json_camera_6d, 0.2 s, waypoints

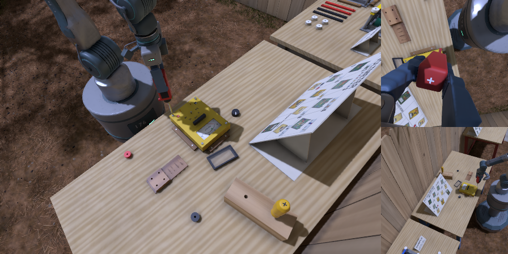R -97 -162 685, 13 55 83, -14 -82 56, 41. Base. Camera 697, -13 -53 -84
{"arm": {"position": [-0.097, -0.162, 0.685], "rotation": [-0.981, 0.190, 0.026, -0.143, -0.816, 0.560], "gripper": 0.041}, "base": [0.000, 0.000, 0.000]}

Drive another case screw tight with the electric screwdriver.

{"arm": {"position": [-0.096, -0.158, 0.691], "rotation": [-0.981, 0.193, 0.027, -0.145, -0.817, 0.559], "gripper": 0.027}, "base": [0.000, 0.000, 0.000]}
